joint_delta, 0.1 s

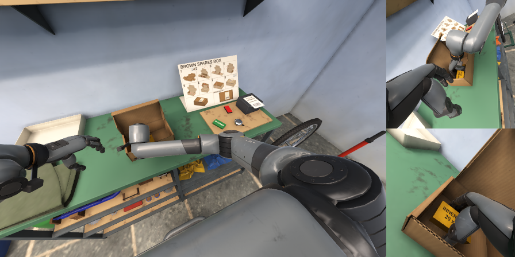R joints 47 19 -66 87 16 -72 69, 587 66 21, -1 0 -100, 99 14 -1, 96, tips 17 -8 123, 29 103 124, 6 107 124, -18 103 121. L joints 2 88 -9 139 76 -46 4, 472 219 184, 11 -1 -99, -67 74 -8, 59, tips 16 -9 124, 27 -84 125, 6 -85 124, -16 -84 121. Torso joints 717. Base. Head -24 50. Camera 121 -31 608, 59 -26 -76, -40 -92 0

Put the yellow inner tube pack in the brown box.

R500501501502500499500500t501497499i500500501m500502499r500500500 L499500501500500500500501t500500500i500500500m500499500r500500500 B500500500
